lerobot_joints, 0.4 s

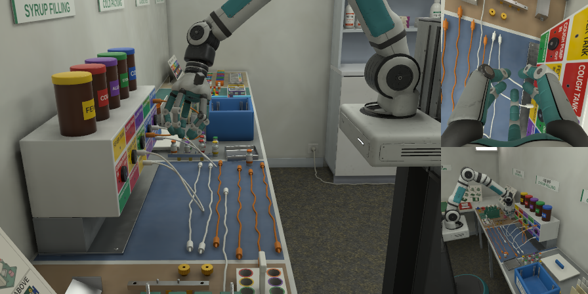R joints 0 20 108 39 46 17, 614 116 1045, 21 45 -87, 75 -64 -15, 33, tips 0 -24 147, 23 -7 146, 14 20 147, -14 20 147, -23 -8 147. Torso joints 697. Base. Camera 496 1192 1375, 2 -94 -33, -100 -2 -2
{"j1.pos": -0.2, "j2.pos": 20.0, "j3.pos": 107.9, "j4.pos": 38.9, "j5.pos": 45.6, "j6.pos": 16.6, "grip.pos": 21, "thumb_x.pos": 0.0, "thumb_y.pos": -24.5, "thumb_z.pos": 146.7, "index_x.pos": 23.3, "index_y.pos": -7.4, "index_z.pos": 146.1, "middle_x.pos": 14.2, "middle_y.pos": 20.0, "middle_z.pos": 146.7, "ring_x.pos": -14.4, "ring_y.pos": 20.3, "ring_z.pos": 147.2, "little_x.pos": -22.9, "little_y.pos": -7.9, "little_z.pos": 146.7, "t1.pos": 697.1, "forward.pos": 0.0, "left.pos": 0.0, "turn_left.pos": 0.0}

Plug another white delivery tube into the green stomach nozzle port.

{"j1.pos": -19.4, "j2.pos": 26.3, "j3.pos": 98.6, "j4.pos": 10.0, "j5.pos": 47.0, "j6.pos": 35.5, "grip.pos": 21, "thumb_x.pos": 0.0, "thumb_y.pos": -23.7, "thumb_z.pos": 146.4, "index_x.pos": 23.7, "index_y.pos": -7.7, "index_z.pos": 146.1, "middle_x.pos": 14.2, "middle_y.pos": 20.2, "middle_z.pos": 146.3, "ring_x.pos": -15.0, "ring_y.pos": 20.4, "ring_z.pos": 146.4, "little_x.pos": -23.2, "little_y.pos": -7.6, "little_z.pos": 146.3, "t1.pos": 697.0, "forward.pos": 0.0, "left.pos": 0.0, "turn_left.pos": 0.0}
